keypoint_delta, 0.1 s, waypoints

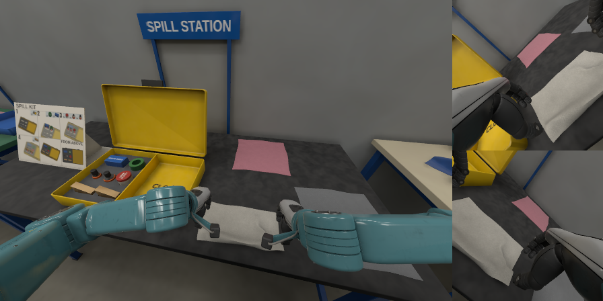R 159 434 208, 0 100 -1, 18 1 98, 47, tips 15 16 124, 21 78 125, 4 78 126. L -71 435 251, 0 100 0, -18 -1 -98, 47, tips 15 -16 124, 21 -78 126, 4 -78 126. Base. Camera 529, 0 60 80, 100 0 0

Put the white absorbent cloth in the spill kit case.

R500501500501499505500499496t500499500i500500500m500500500 L500501499498500497502499506t500501500i500499500m500500499 B500500500
